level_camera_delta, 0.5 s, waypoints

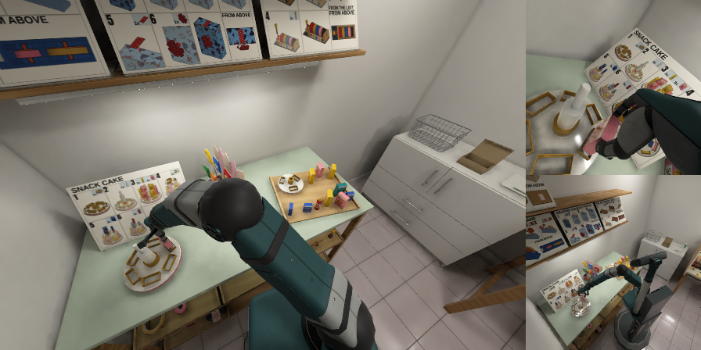R -409 660 328, -6 99 -9, -81 1 59, 31, tips 15 15 124, 15 78 125, 6 45 64. Base. Head -3 45. Camera 786, 0 70 71, 100 0 0

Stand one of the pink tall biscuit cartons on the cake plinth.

R500520500500500500485t500506499i500494499m500500500 B500500500
